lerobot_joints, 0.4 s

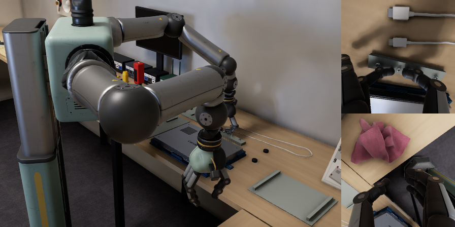R joints 138 78 -136 134 -85 6 -37, 356 -378 951, 0 -1 -100, -100 0 0, 36, tips 0 -28 145, 23 26 146, 0 26 147, -23 26 147. L joints 96 26 -127 74 -57 13 -89, 616 232 799, 1 0 -100, 64 -77 0, 14, tips 0 17 129, 23 -101 131, 0 -15 130, -23 -100 131. Torso joints 718. Base. Camera 123 -1101 1532, 17 89 -42, 98 -17 2
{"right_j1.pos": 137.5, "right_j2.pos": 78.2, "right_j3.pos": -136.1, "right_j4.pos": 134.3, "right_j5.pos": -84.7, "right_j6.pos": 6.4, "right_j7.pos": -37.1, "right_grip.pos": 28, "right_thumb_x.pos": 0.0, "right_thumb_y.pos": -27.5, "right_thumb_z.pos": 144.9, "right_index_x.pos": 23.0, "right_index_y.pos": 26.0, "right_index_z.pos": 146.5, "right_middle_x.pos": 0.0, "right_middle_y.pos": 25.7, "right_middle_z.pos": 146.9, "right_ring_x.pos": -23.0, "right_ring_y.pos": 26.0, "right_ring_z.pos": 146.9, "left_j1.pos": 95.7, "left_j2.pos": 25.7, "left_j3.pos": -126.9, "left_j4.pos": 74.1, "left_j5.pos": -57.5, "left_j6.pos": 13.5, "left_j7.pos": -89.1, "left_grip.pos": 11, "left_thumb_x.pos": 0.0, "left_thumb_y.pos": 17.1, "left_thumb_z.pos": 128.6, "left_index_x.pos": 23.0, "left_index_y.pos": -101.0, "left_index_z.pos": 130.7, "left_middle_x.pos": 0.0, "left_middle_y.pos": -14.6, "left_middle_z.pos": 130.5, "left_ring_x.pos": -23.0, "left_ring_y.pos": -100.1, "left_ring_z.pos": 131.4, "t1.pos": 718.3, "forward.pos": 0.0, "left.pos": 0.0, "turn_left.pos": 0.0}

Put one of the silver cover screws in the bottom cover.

{"right_j1.pos": 137.5, "right_j2.pos": 78.2, "right_j3.pos": -136.1, "right_j4.pos": 134.4, "right_j5.pos": -84.7, "right_j6.pos": 6.4, "right_j7.pos": -37.0, "right_grip.pos": 28, "right_thumb_x.pos": 0.0, "right_thumb_y.pos": -27.7, "right_thumb_z.pos": 144.7, "right_index_x.pos": 23.0, "right_index_y.pos": 25.7, "right_index_z.pos": 146.4, "right_middle_x.pos": 0.0, "right_middle_y.pos": 25.4, "right_middle_z.pos": 146.9, "right_ring_x.pos": -23.0, "right_ring_y.pos": 25.9, "right_ring_z.pos": 146.9, "left_j1.pos": 95.7, "left_j2.pos": 25.7, "left_j3.pos": -126.9, "left_j4.pos": 74.1, "left_j5.pos": -57.5, "left_j6.pos": 13.5, "left_j7.pos": -89.1, "left_grip.pos": 0, "left_thumb_x.pos": 0.0, "left_thumb_y.pos": 11.1, "left_thumb_z.pos": 128.6, "left_index_x.pos": 23.0, "left_index_y.pos": -102.3, "left_index_z.pos": 128.9, "left_middle_x.pos": 0.0, "left_middle_y.pos": -6.5, "left_middle_z.pos": 130.5, "left_ring_x.pos": -23.0, "left_ring_y.pos": -102.9, "left_ring_z.pos": 128.8, "t1.pos": 718.3, "forward.pos": -0.1, "left.pos": 0.0, "turn_left.pos": 0.0}
